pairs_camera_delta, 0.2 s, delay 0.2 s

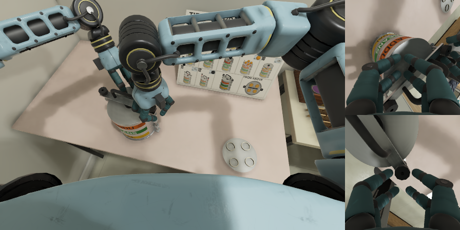R -52 -12 432, 0 45 89, 80 -53 27, 33, tips 19 -24 131, 19 25 131, -19 14 128, -19 -14 128. L -149 -89 495, 32 76 57, 51 37 -77, 4, tips 19 10 131, 19 -10 131, -19 -10 131, -19 10 131. Base. Head 0 63. Camera 575, 0 -45 -89

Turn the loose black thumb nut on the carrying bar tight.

R: position x=+8 y=-16 z=+9 rotation rx=-0.2 ry=-27.5 rz=-54.0 grip=-2 thumb thumb_x=+0 thumb_y=+2 thumb_z=+0 index index_x=+0 index_y=-3 index_z=+0 middle middle_x=+0 middle_y=+8 middle_z=+3 ring ring_x=+0 ring_y=-7 ring_z=+3 | L: position x=+0 y=+2 z=+3 rotation rx=-0.1 ry=+0.0 rz=+0.1 grip=+6 thumb thumb_x=+0 thumb_y=+0 thumb_z=+0 index index_x=+0 index_y=-7 index_z=+3 middle middle_x=+0 middle_y=-11 middle_z=+4 ring ring_x=+0 ring_y=+0 ring_z=+0 | base forward=+0 left=+0 turn_left=+0.0 | head pan=-0.1 tilt=-0.1
